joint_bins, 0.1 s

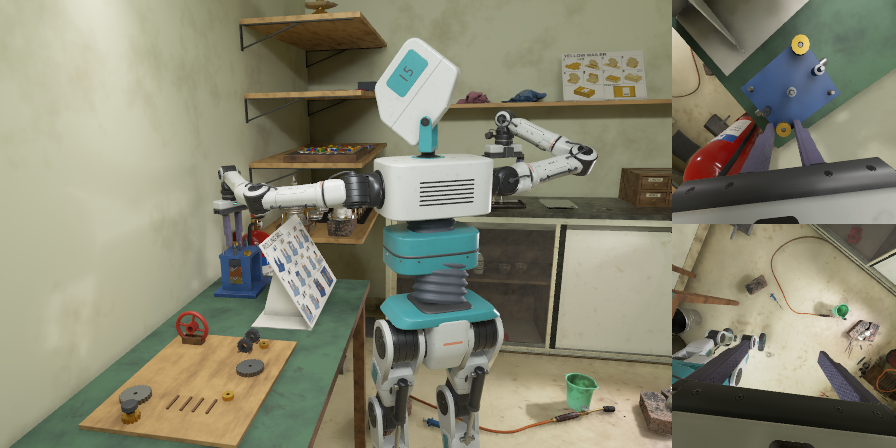R joints 168 83 -135 118 -66 115 -143, 300 -400 339, 0 0 -100, 0 -100 0, 128. L joints 73 63 -56 53 -107 100 -157, 487 596 167, 0 0 -100, -59 81 0, 36. Torso joints 389. Base. Camera -1287 603 659, 95 -22 -24, -23 -97 -2

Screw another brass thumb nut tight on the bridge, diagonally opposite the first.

128 128 128 128 128 128 128 255 126 129 131 130 128 127 165 72 128 128 128 128
